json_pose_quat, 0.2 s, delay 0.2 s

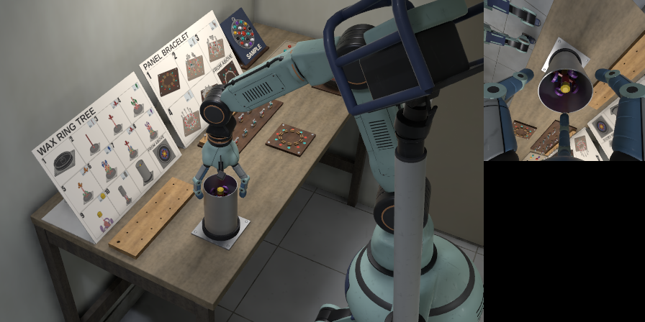R 407 32 164, 0 -1 -100, 100 -7 0, 106, tips 0 -61 146, 53 31 147, -53 31 147. Base. Camera -63 1022 1186, 29 -70 -65, -92 -39 1
{"arm": {"position": [0.407, 0.032, 0.164], "rotation": [0.005, 0.731, 0.683, -0.003], "gripper": 0.106, "thumb": [0.000, -0.061, 0.146], "index": [0.053, 0.031, 0.147], "middle": [-0.053, 0.031, 0.147]}, "base": [0.000, 0.000, 0.000]}

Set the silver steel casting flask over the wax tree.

{"arm": {"position": [0.406, 0.033, 0.229], "rotation": [0.004, 0.731, 0.683, -0.003]}}
